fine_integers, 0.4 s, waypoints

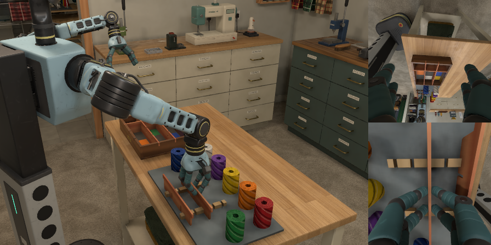R 214 -504 61, 1 0 -100, -92 39 0, 2, tips 19 -9 132, 19 9 132, -19 9 132, -19 -9 132. L 533 234 250, -14 -46 -88, 95 -31 0, 112, tips 19 66 131, 19 -66 131, -19 -66 131, -19 66 131. Base. Camera -504 -1116 748, 66 61 -44, 67 -74 0
21394,-50403,6086,-17369,26128,-46,169,1854,-858,13198,1857,932,13224,-1857,931,13216,-1857,-879,13215,53255,23448,25022,22542,16398,-5716,11170,1857,6611,13104,1857,-6611,13102,-1857,-6610,13103,-1857,6615,13101,0,0,0

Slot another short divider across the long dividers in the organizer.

21406,-50424,11070,-17366,26129,-43,0,1854,961,12054,1857,-1951,11364,-1857,-1948,11376,-1857,1992,11376,53279,23429,25009,22546,16368,-5720,11170,1857,6611,13104,1857,-6611,13103,-1857,-6610,13103,-1857,6615,13101,-12,-2,0
